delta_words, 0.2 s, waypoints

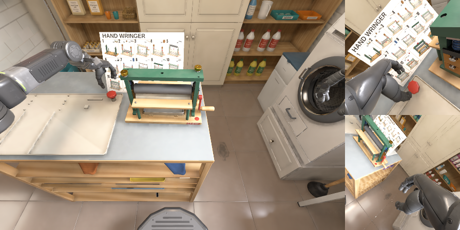R 397 277 264, 0 100 0, -34 0 94, 33, tips 15 23 125, 24 70 126, 6 71 126, -10 40 66, -21 39 60. L -306 467 593, 0 100 0, -38 0 -92, 62, tips 15 -8 125, 24 -86 125, 6 -85 125, -10 -40 67, -22 -39 60. Base. Head 0 50. Camera 1438, 0 77 64, 100 0 0

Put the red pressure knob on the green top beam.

R right 0 open 1t500500500r500500500l500500500 L left 9 down 45 tipaway 0 open 1t500500500i500500500m500500499r500500500l500500500 B500500500
